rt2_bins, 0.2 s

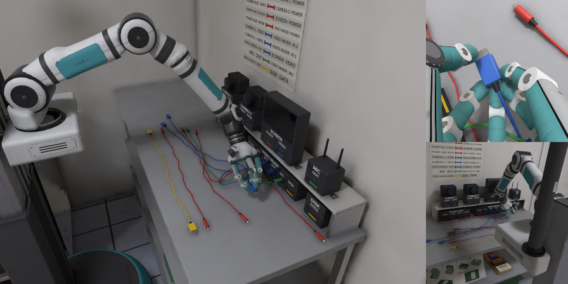R 660 -292 66, 2 -67 -74, 11 74 -66, 24, tips 0 -44 147, 16 -4 150, 5 6 147, -5 7 146, -16 -4 151. Base. Camera 211 -987 755, 34 77 -53, 92 -40 0

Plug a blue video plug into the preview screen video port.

0 100 133 138 128 127 139 240 128 128 128 128 128 128 128 128 128 128 128 128 128 128 128 128 128 128
